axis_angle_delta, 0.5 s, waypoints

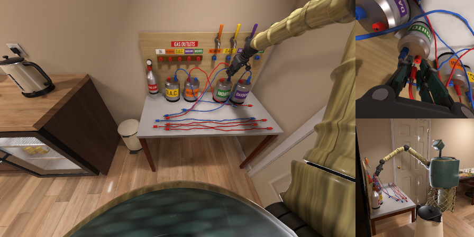R 944 -505 281, 49 6 -87, -24 97 -6, 19. Base. Camera 130 -10 686, 69 -8 -72, -12 -99 0

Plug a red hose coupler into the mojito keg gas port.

position: 2.8 1.3 -2.6; rotation: 0.58 -0.64 -0.50 8.4; gripper: 0.0
base: 0.0 0.0 0.0
